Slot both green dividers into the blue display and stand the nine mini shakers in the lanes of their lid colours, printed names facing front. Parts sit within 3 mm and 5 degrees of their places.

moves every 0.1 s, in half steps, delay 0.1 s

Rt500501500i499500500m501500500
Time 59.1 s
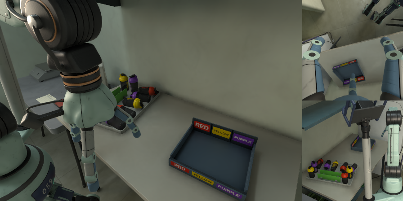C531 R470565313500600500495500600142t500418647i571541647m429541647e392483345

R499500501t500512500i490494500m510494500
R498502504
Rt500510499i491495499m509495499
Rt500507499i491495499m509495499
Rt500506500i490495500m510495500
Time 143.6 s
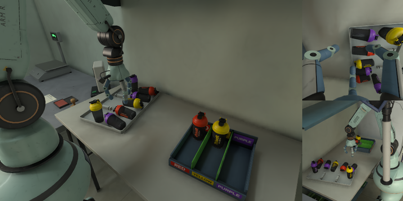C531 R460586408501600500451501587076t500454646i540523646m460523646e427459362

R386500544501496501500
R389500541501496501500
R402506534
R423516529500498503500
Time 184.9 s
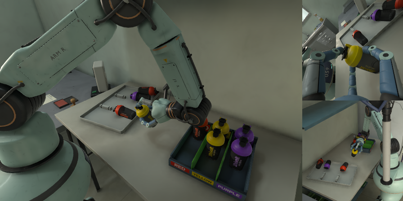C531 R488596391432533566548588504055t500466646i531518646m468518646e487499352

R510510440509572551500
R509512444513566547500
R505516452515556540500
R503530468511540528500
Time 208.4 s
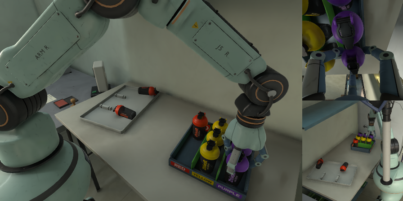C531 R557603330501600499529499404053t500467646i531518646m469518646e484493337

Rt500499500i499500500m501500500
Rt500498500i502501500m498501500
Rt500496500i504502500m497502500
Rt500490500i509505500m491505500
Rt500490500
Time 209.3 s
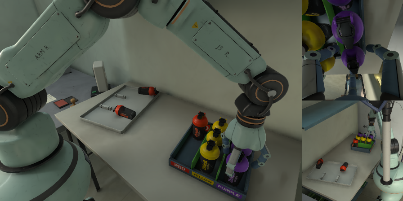C531 R557603330501600499529499404075t500454646i540523646m461523646e484493337

R491430508500498500500
R476428524500494500500
R454448547501490501500
R430480569503486503500
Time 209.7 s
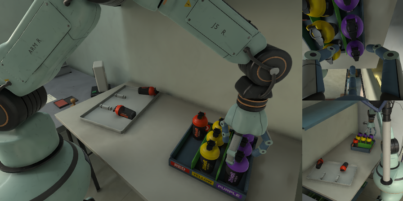C531 R555590332501600499531499405076t500454646i540523646m461523646e478486339

R415502582503482503500
R409510587501482501500
R408512589504482502500
R408512589504480502500
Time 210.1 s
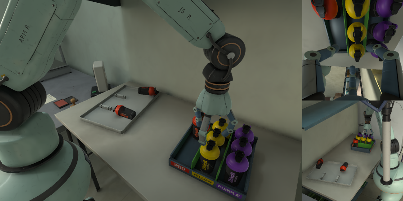C531 R538589349500600501542500409076t500454646i540523646m461523646e467476347

R409512587503480503500
R408514589503482503500
R409514587504482504500
R409512587504482504500
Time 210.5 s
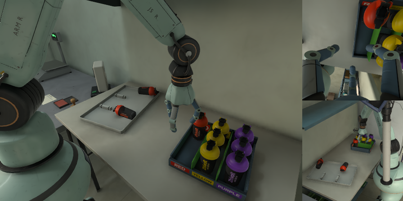C531 R517591368499600502555502416076t500454646i540523646m461523646e456469354

R408512589503480503500
R410512589504480502500
R409512590505482503500
R410514589504482504500
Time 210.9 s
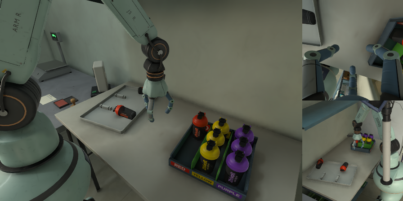C531 R497594388497600504566505425076t500454646i540523646m461523646e447466361

R409514590503480503500
R409514590503480503500
R409512590504482504500
R409512590504482504500
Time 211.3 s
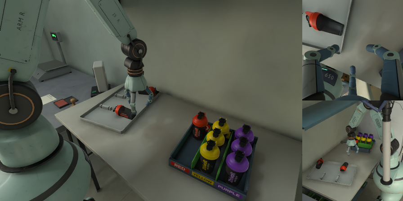C531 R477597407495600504576507436076t500454646i540523646m461523646e441466369

R413514586504482504500
R422516578503484503500
R443522559503488503500
R467532535
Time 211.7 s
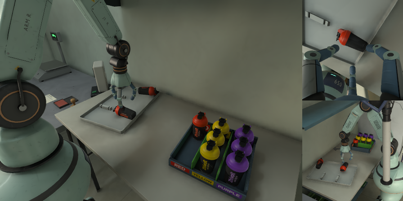C531 R458600425492600505584509446076t500454646i540523646m461523646e436468379

R488530516501498501500
R497514505501498501500
hold
R500500500
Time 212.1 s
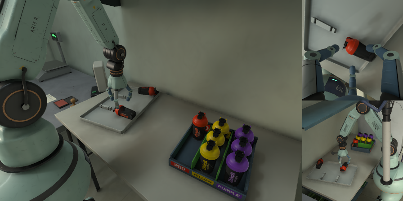C531 R453605430491599505586510449076t500454646i540523646m461523646e436471384

hold
R500512503t500505500i496498500m504498500
R497530505499498499500
R494542505t500505500i496498500m504498500
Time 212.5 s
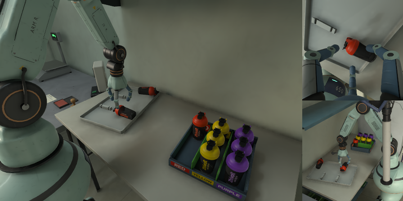C531 R453606430491599506586511450074t500455646i539523646m461522646e436472385

R496546504t500504500i496498500m504498500
R497544503t500504500i496498500m504498500
R497536503t500504500i496498500m504498500
R499524501t500504500i496497500m504498500
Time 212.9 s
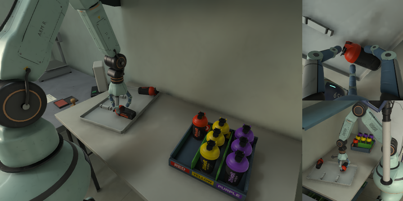C531 R452616431491600505586510450063t500461646i535520646m466520646e439477392

Rt500504500i496497500m499500500
Rt500502500i497498500m503498500
Rt500506499i492496498m509495498
R500502500499500499500t500510497i487493496m515492496
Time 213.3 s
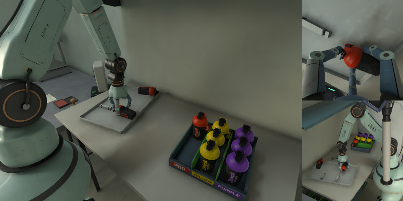C531 R452619431492600505586510450059t500464647i532518647m467519647e440479394

Rt500511497i486493496m515492496
R500500500t500510497
hold
R501486499
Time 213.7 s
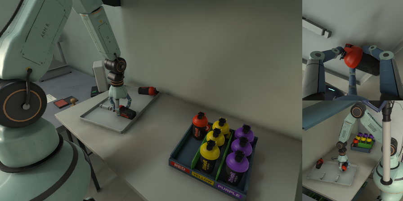C531 R452619431492600504586509450056t500465646i532518646m468518646e440479394

R504462496500500503500
R512444486495504510500
R521436473486508521500
R534442454482514540500
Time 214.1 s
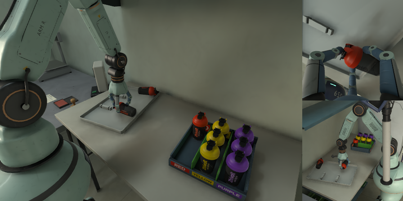C531 R453612430489599503585511449055t500465646i532518646m468518646e439475389

R546456434484520560500
R554466422495526575500i486495496
R554474416511532578500
R550482418532538571500
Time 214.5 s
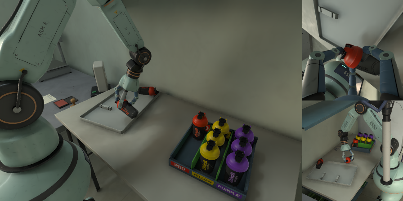C531 R461601417451587499568537437055t500465646i531518646m468518646e453478381

R544488420545542559500
R540494421556548547500
R536500427560552534500m515493495
R533504430561556520500
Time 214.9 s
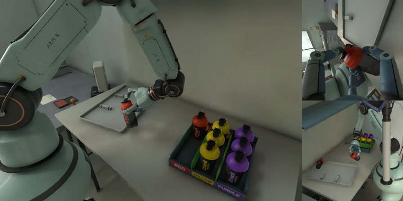C531 R470597401424551541522579443055t500465646i531518646m468518647e477489364

R529508434562560509500
R524512440557560500500
R524518449549556491500
R518526463536544489500
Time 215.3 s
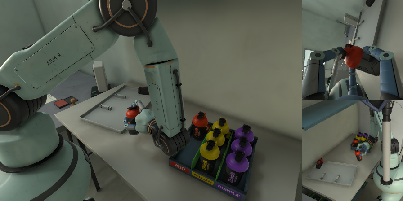C531 R478597387450514585497598481055t500466646i531518646m468518646e491504339

R510538478522528494500
R503538492509512498500
R500530497503504500500
R500518500t500508498m515494495
